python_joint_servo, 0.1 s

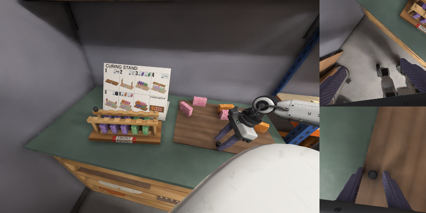R joints 89 121 -111 120 -85 59 -54, 241 -475 27, 21 23 -95, 74 -67 0, 46. L joints 143 27 -126 72 -45 99 -146, 480 216 404, 0 0 -100, 0 -100 0, 128. Torso joints 385. Base. Head -36 40. Camera 139 -50 533, 62 -45 -64, -59 -81 0
right.servo_j([1.546, 2.115, -1.933, 2.089, -1.486, 1.034, -0.950])
right.gripper.move(0.046)
left.servo_j([2.504, 0.471, -2.201, 1.263, -0.782, 1.735, -2.551])
left.gripper.move(0.128)
torso.move(0.385)
base.move(0.000, 0.000, 0.000)
head.move(-0.627, 0.697)

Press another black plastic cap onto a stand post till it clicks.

right.gripper.move(0.006)
